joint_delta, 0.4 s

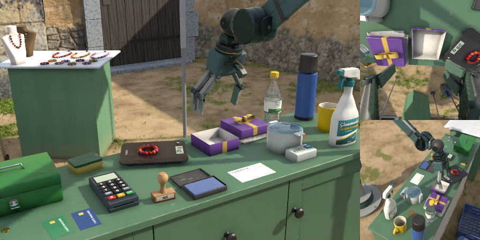R joints -2 44 126 1 73 -1, 1073 32 138, 29 2 -96, -4 100 1, 146. Torso joints 180. Camera -65 794 580, 83 -45 -34, -48 -87 -2

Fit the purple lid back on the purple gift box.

R557489524508468461500
